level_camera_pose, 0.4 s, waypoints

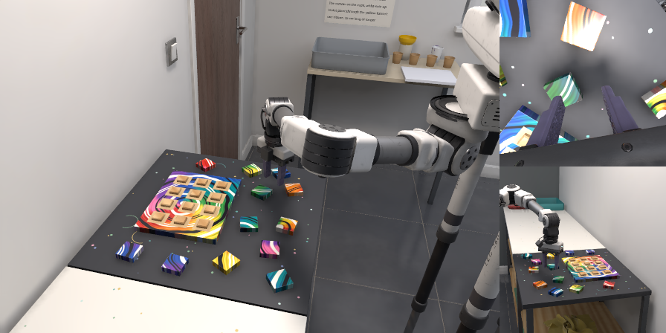R 90 670 1032, 1 100 0, 66 0 -75, 48. Base. Camera 749, 1 52 85, 100 -3 0
R523668508501600500566500425048 B500500500

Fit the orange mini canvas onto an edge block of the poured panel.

R533668513500600500536500407070
